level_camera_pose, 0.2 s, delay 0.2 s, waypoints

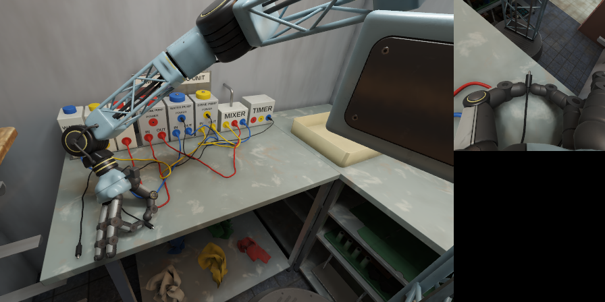R -198 524 379, 56 73 -38, -43 -13 -89, 6, tips 0 -18 157, 30 120 161, 0 12 160, -30 122 160. Camera 1332, 4 56 83, 100 -7 0
R451631345556573462457487411006t500500500i500500500m500500500r500500500

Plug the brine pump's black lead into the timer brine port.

R451631345556573462457487411000t500502500i500488509m500496498r500490507
